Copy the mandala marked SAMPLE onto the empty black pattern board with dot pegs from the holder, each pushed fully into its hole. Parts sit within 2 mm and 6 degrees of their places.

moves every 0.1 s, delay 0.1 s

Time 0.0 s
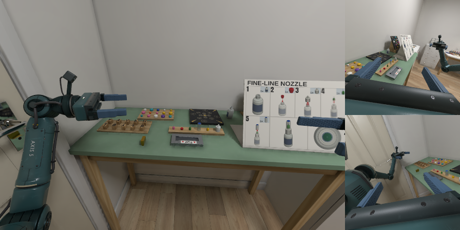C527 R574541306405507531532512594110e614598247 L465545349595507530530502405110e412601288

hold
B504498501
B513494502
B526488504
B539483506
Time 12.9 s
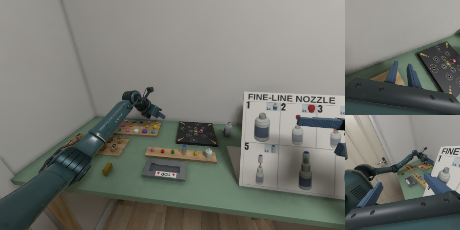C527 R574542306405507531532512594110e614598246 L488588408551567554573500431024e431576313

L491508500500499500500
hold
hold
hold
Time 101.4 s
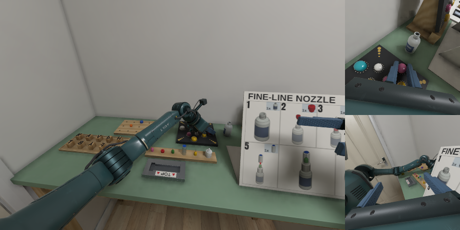C527 R574541306405507531532512594110e614598247 L552595381572564526534500406023e461576315

hold
hold
hold
L500499501
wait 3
L500503500
L500506500
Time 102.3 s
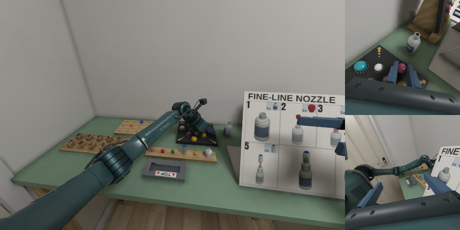C527 R574541306405507531532512594110e614598247 L552594382572564526534500406023e461576315

L500506500
hold
L500503500
L500502500499500501515
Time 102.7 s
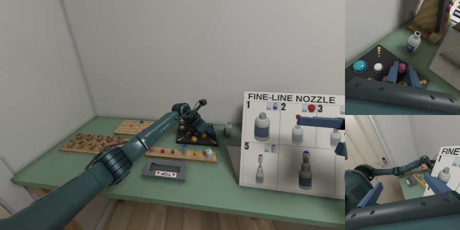C527 R574541306405507531532512594110e614598247 L552595382573564526534500406023e461576315

L500501500499500501508
hold
hold
L500499500
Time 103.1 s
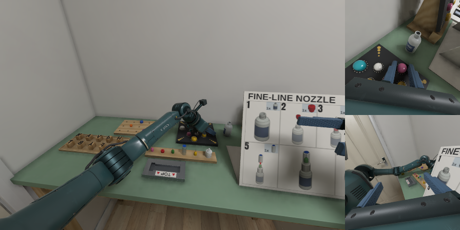C527 R574541306405507531532512594110e614598247 L552595382572564526534500406031e461576315

L500493500
L500487500
L497483500
L493480500
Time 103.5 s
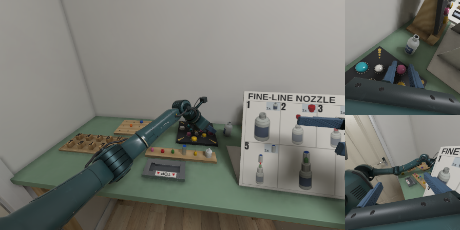C527 R574541306405507531532512594110e614598247 L552592381572564526534500406031e461574315

L487474499
L480470497500501500540
L472468497500501500540e480495504
L466466497500500500540e477495503
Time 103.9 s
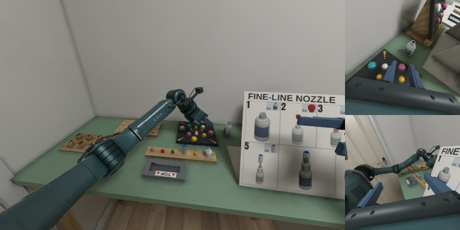C527 R574541306405507531532512594110e614598247 L545580381572564525533500406037e457571317

L463467497500500500540
L462468496500500500540
L460471496500500500540
L459474496500501500532
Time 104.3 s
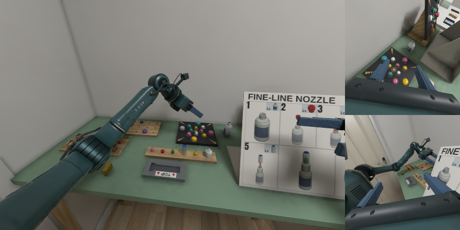C527 R574542306405507531532512594110e614598246 L529566379572564526534501406073e446569318

L460480497
L465487497
L474498497
L483507499
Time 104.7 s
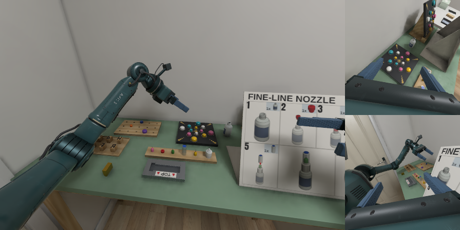C527 R574542306405507531532512594110e614598246 L512559378572564526533501406100e434566317

L492508500
hold
hold
hold
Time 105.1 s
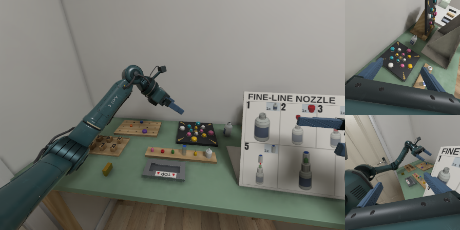C527 R574542306405507531532512594110e614598247 L509561378572564526533500406100e430568316

L500500500
hold
hold
hold
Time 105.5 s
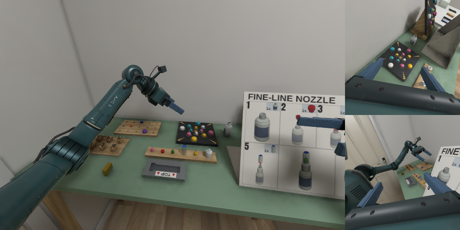C527 R574542306405507531532512594110e614598247 L509561378572564525533500406100e430568316

hold
hold
hold
hold
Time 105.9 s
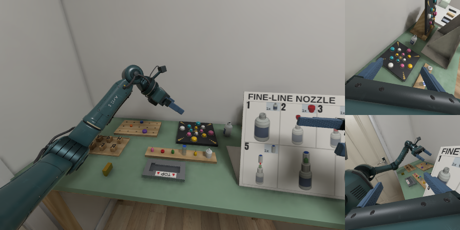C527 R574542306405507531532512594110e614598246 L509561378572564525533500406100e430568316

done
